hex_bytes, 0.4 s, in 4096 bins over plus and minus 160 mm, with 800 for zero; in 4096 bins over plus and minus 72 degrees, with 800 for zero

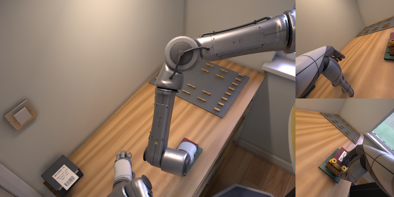R 70 877 425, 0 100 1, 49 -1 87, 23, tips 15 31 134, 26 70 135, 7 70 135, -11 44 71. L -145 889 400, 6 94 33, 24 31 -92, 104, tips 9 10 133, 25 -112 135, 6 -113 135, -11 -113 131. Base. Camera 956, -6 75 66, 100 9 0

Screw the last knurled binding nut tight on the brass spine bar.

7F67FC7FC8097FA810DBF80682D7FF8007C77FF8007D78008008008007FF8047FE800800800000800800800800800800800800800800800800800800800
